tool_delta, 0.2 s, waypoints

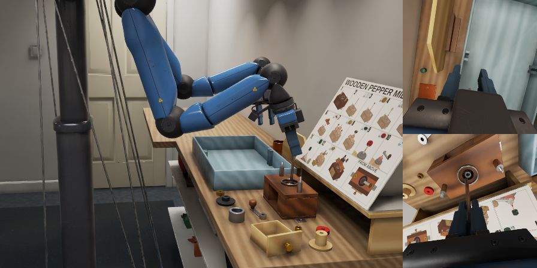R 280 327 1201, 34 94 -2, 8 0 100, 10. L 258 333 1635, 8 92 -39, -98 0 -19, 36. Base. Camera 505, 1 23 97, 100 -2 0

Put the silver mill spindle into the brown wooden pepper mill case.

R504503503499499500490 L500500500 B500500500
